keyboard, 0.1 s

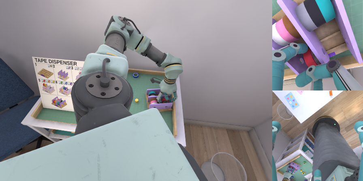R 411 143 -270, 0 100 0, -96 0 -27, 142, tips 0 -82 147, 71 41 147, -71 41 147. L 169 628 442, 0 100 -5, -8 5 100, 44, tips 0 -29 103, 27 -14 147, -28 -14 148. Base. Head 68 51. Camera 687, 0 78 63, 100 0 0

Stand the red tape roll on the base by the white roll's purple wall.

L> d1 f3 s2 i1 x3
